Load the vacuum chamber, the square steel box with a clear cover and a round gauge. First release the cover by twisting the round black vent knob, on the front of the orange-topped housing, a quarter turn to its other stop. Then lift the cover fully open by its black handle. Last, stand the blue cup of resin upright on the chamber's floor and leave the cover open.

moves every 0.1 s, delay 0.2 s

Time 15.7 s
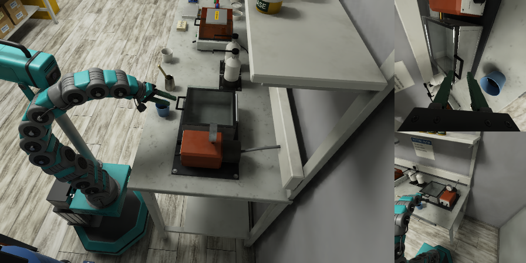C553 R477682426570565529431572505034e373651387

R512511504
R508506502
hold
hold
R500500499500500500495
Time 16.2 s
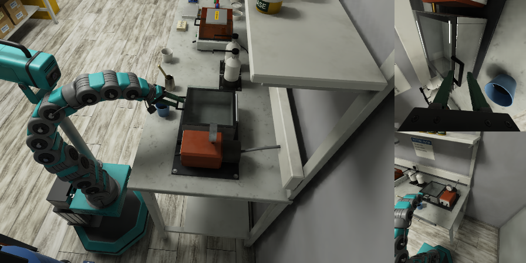C553 R484687429570565529431572506034e378652389

R500500499
hold
hold
R500500499500500500495
hold
R500499499500500500495
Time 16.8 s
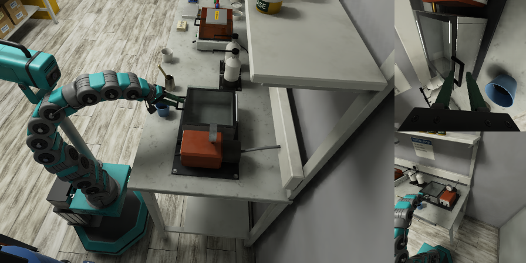C553 R483687429570565529431572506024e378652389

hold
R500500499500500500495
hold
R500499499500500500495
hold
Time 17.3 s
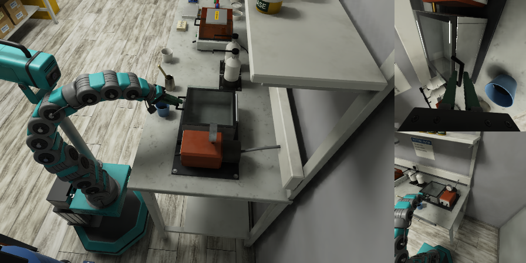C553 R483687429570565529431572506014e377652389

R501499499500500500497
hold
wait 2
R502490498500500497500e499499496
R503478498500500494500e497498493
R506464498500500489500e494497496
